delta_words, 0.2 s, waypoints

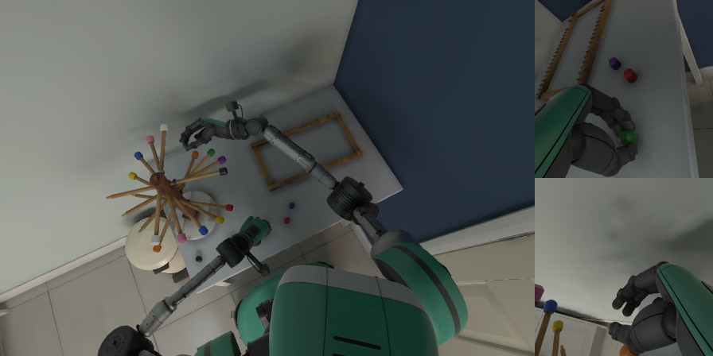R -250 851 418, -78 20 -59, -53 28 80, 14, tips 15 32 125, 24 61 126, 6 61 125, -10 40 66, -21 39 59. L -35 1058 174, 0 100 0, -59 0 -81, 11, tips 15 -34 124, 24 -60 125, 6 -61 125, -10 -41 57, -22 -41 52. Base. Camera 1079, -1 94 34, 100 1 0

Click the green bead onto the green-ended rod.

R right 0t500500500i500500500m500500500r500500500l499500500 L up 18 close 11t501489496i499506498m499506497r499499499l500499499 B500500500
